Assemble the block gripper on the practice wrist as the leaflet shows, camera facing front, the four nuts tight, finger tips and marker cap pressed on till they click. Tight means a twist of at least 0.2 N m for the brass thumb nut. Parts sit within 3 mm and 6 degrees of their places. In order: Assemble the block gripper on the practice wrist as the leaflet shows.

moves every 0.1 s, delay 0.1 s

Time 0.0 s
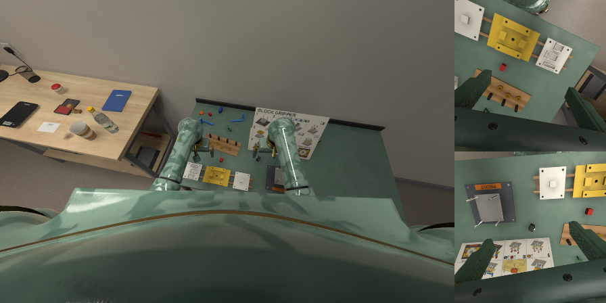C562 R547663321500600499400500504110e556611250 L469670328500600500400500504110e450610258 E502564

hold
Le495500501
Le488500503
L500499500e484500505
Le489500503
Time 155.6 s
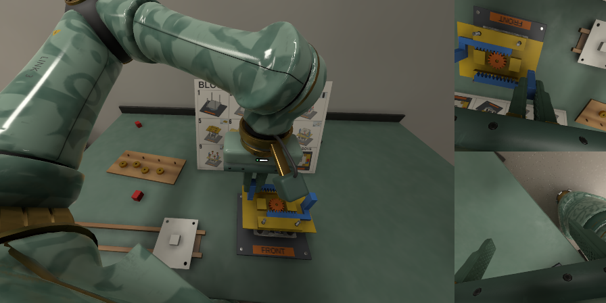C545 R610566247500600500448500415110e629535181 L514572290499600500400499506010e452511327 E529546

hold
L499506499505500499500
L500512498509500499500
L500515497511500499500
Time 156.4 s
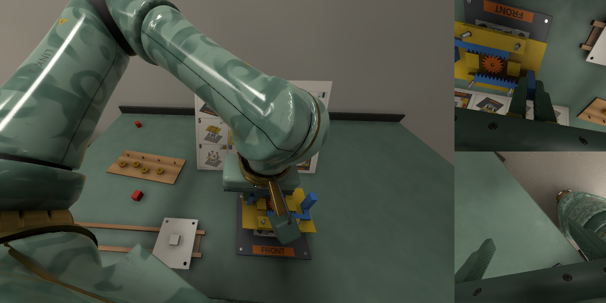C545 R610566247500600500448500415110e628535181 L514580289500599516400499506010e459507324 E529546

L499503499
L499502498
hold
L500500499496500500500
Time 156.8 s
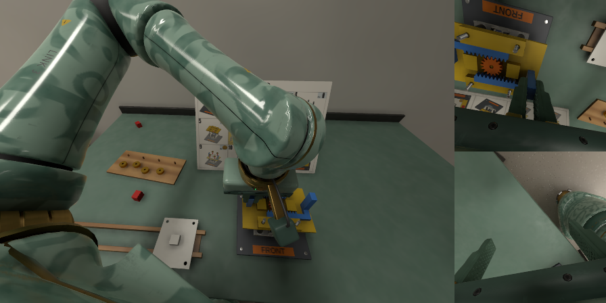C545 R610567247500600500448500415110e629535181 L514581289500599516400499506010e459508325 E529546

L500500501491500500500
L500501503489500501500
L499503503490500501500
L500503502
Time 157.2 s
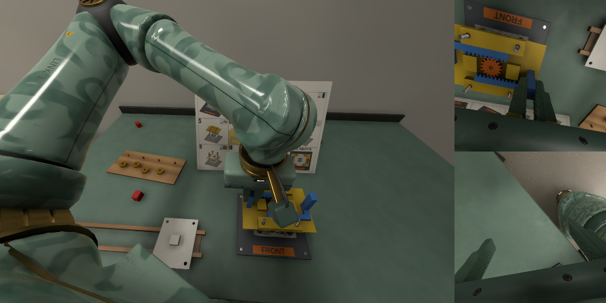C545 R610567247500600500448500415110e629535180 L514582290499600501400499506010e454513328 E529546

L500502501
L500501500500500500500
hold
hold
L499500500500500500510
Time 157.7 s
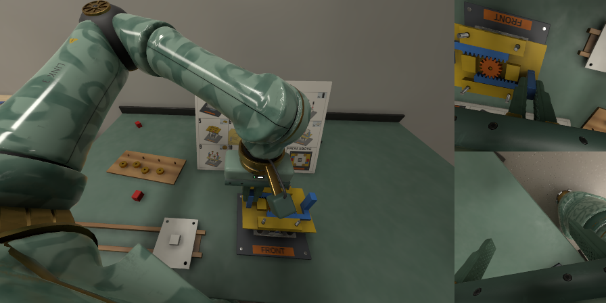C545 R610567247500600500448500415110e629535181 L514582290499600500400499506010e454514328 E529546

L499500500500500500509
hold
L500499499
L500492499
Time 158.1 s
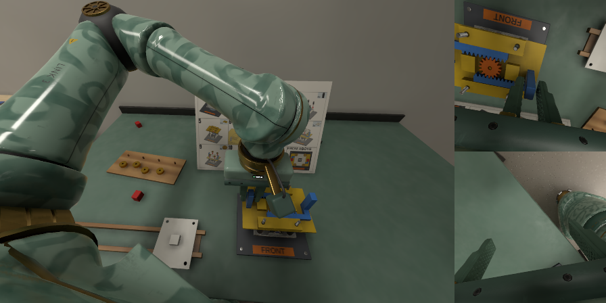C545 R610567247500600500448500415110e629535181 L514582290499600500400499506019e453515328 E529546

L500481499
L500472500
L500469500
L500476499
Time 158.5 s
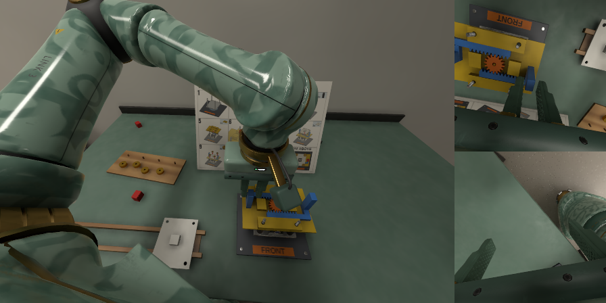C545 R610567247500600500448500415110e629535181 L514574290500600500400500506019e451508326 E529546

L499489499
hold
L500500500
hold
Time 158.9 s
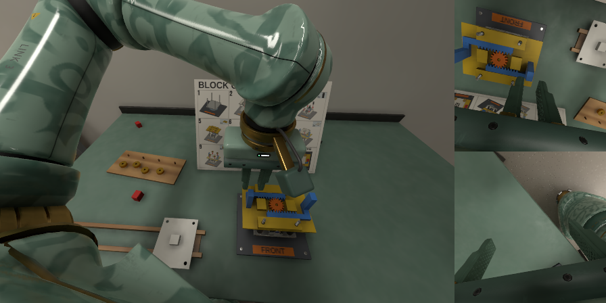C545 R610567247500600500448500415110e629535181 L514569290499600500400499506019e451506325 E529546

B498499500
B490495500
B479490500
B469486500
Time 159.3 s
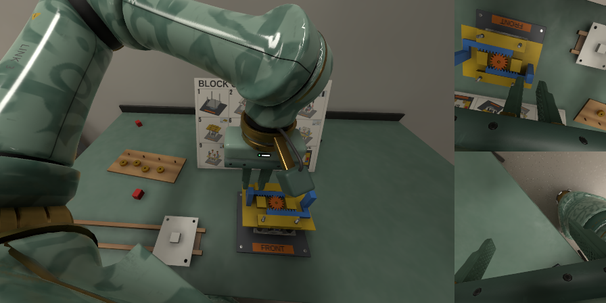C545 R610567246500600500448499415110e629535181 L514569290499600500400499506019e451505325 E529546

B461483500
B455480500
B451478499
B451477499
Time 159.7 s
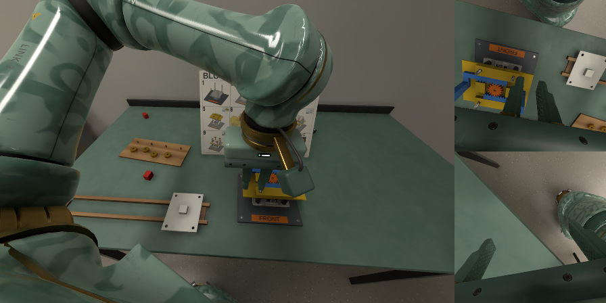C545 R610567247500600500448500415110e629535180 L514569290499600500400499506019e451506324 E529546

B453478500
B458481500
B466485499
B475489500
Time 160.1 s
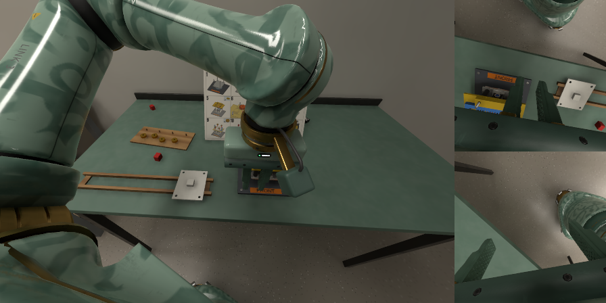C545 R610567247500600500448500415110e629535181 L514569290499600500400499506019e451506325 E529546

B486494500
hold
hold
hold
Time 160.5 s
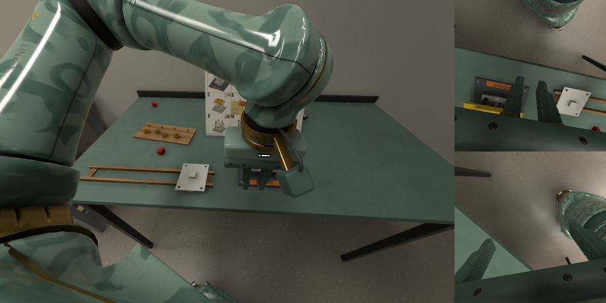C545 R610567247500600500448500415110e629535180 L514569290499600500400499506019e451506324 E529546

hold
hold
hold
hold
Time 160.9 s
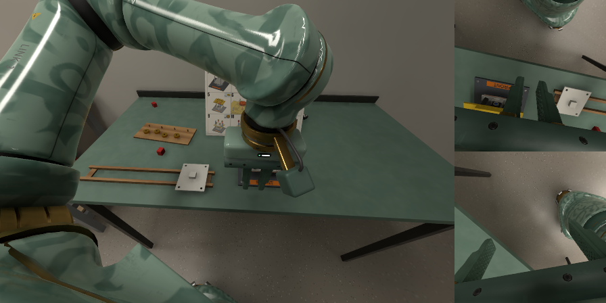C545 R610567247500600500448500415110e629535181 L514569290499600500400499506019e451506325 E529546

hold
hold
L484506512500500500522
L469513524
L460516530
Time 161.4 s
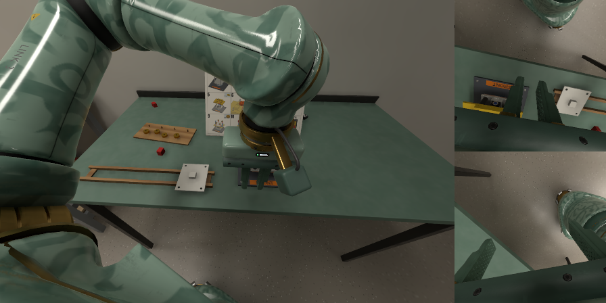C545 R610567247500600500448500415110e628535181 L509571294499600500400499506041e442509327 E529546

L461515530
L463515528
L462516529
L462518529
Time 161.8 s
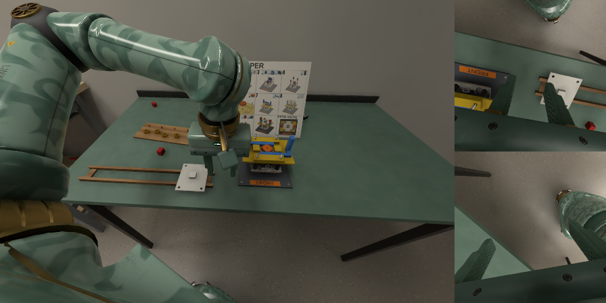C545 R610567247500600500448500415110e629535181 L496577305500600499400500506041e426516327 E529546

L463520528
L464523528
L467524526
L474523520
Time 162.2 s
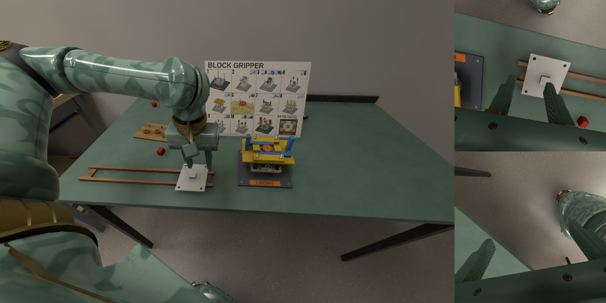C545 R610567247500600500448500415110e629535181 L478587318500600499400500506041e404530320 E529546

L481520514
L490512507
hold
hold
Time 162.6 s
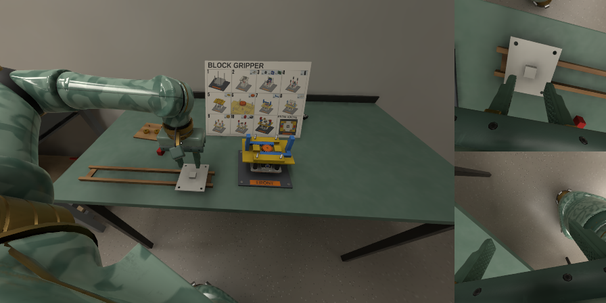C545 R610567247500600500448500415110e629535180 L472594323500600499400500506041e400534317 E529546

hold
L501511500
L501522500
L500528500
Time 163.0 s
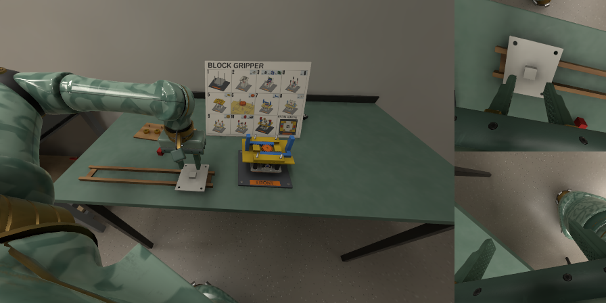C545 R610567247500600500448500415110e629535181 L472599323499600500400499506041e400535318 E529546

L500526500
L500519499
L500510499
L500504499
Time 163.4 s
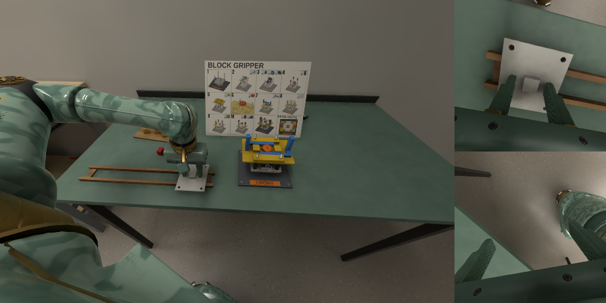C545 R610567247500600500448500415110e629535181 L472607323499600500400499506041e401539319 E529546

hold
hold
L499500500500500500460
L499500500500500500460
L500499500500500500460
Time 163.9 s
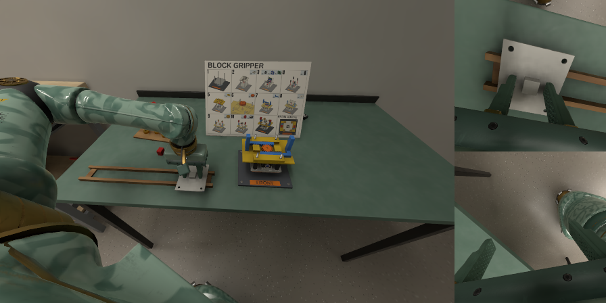C545 R610567247500600500448500415110e629535181 L472608323499600500400499506024e401539319 E529546

hold
L500498500
L500492500
L500483500
